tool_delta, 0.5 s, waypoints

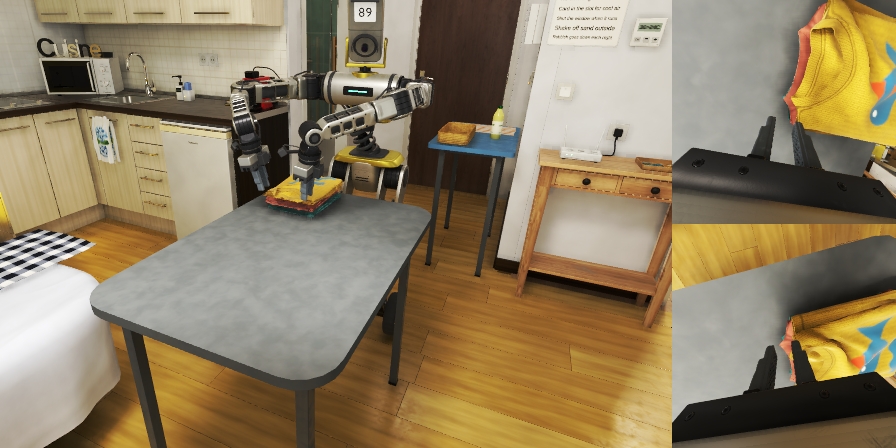R -235 452 1311, 23 97 8, 41 -17 90, 22. L -84 453 1233, -8 97 22, 43 -17 89, 25. Base. Camera 545, 1 41 91, 100 -2 0

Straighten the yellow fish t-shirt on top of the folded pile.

R515565420506503463501 L487574422506497537500 B500500500
